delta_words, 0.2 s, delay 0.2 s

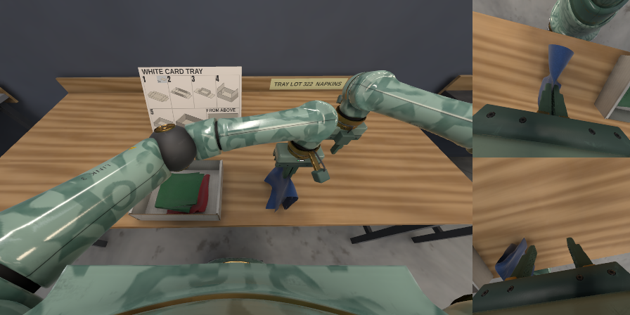R 285 405 322, -1 100 1, 100 1 -1, 60. L 157 423 241, -1 100 -1, -100 -1 0, 2. Base. Head 0 54. Camera 570, 0 81 58, 100 0 0

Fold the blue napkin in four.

R right 0 L right 12 up 4 tipaway 0 open 1 B500500500
